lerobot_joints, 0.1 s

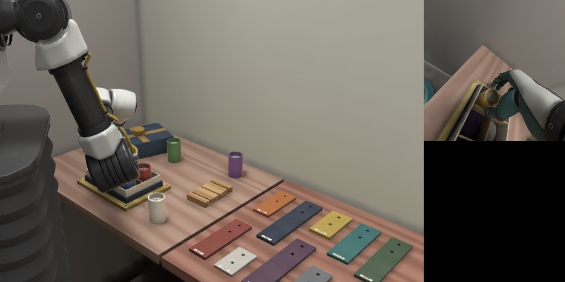R joints -10 19 114 36 -71 -30, 370 -243 80, -1 0 -100, 80 60 -1, 52, tips 15 13 125, 24 80 126, 6 80 125, -10 41 63, -22 39 56. Torso joints 436. Base. Camera -1008 -323 758, 89 -16 -42, -18 -98 0
{"j1.pos": -10.1, "j2.pos": 18.7, "j3.pos": 114.5, "j4.pos": 36.4, "j5.pos": -70.9, "j6.pos": -29.9, "grip.pos": 54, "thumb_x.pos": 14.7, "thumb_y.pos": 13.3, "thumb_z.pos": 124.6, "index_x.pos": 24.1, "index_y.pos": 80.3, "index_z.pos": 125.8, "middle_x.pos": 6.0, "middle_y.pos": 80.2, "middle_z.pos": 125.5, "ring_x.pos": -9.9, "ring_y.pos": 41.4, "ring_z.pos": 62.7, "little_x.pos": -21.7, "little_y.pos": 39.0, "little_z.pos": 56.4, "t1.pos": 435.6, "forward.pos": 0.0, "left.pos": 0.0, "turn_left.pos": 0.0}

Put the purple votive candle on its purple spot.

{"j1.pos": -12.4, "j2.pos": 24.4, "j3.pos": 119.3, "j4.pos": 36.7, "j5.pos": -69.4, "j6.pos": -20.5, "grip.pos": 58, "thumb_x.pos": 14.7, "thumb_y.pos": 11.2, "thumb_z.pos": 124.6, "index_x.pos": 24.2, "index_y.pos": 82.2, "index_z.pos": 125.8, "middle_x.pos": 6.0, "middle_y.pos": 82.2, "middle_z.pos": 125.5, "ring_x.pos": -9.6, "ring_y.pos": 40.9, "ring_z.pos": 64.3, "little_x.pos": -20.7, "little_y.pos": 39.0, "little_z.pos": 58.0, "t1.pos": 435.6, "forward.pos": 0.0, "left.pos": 0.1, "turn_left.pos": 0.0}
